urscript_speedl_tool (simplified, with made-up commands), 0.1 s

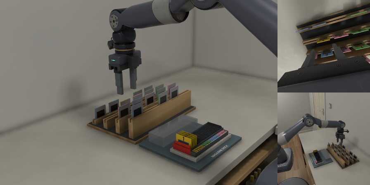R -50 331 995, 1 100 -1, 62 0 78, 56. Base. Camera 458, -1 33 94, 100 3 0

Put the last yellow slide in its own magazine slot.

speedl(in_tool([0.016, 0.006, 0.021, 0.01, -0.01, 0.07]), a=5)
rq_move(124)
set_base([0.000, 0.000, 0.00])
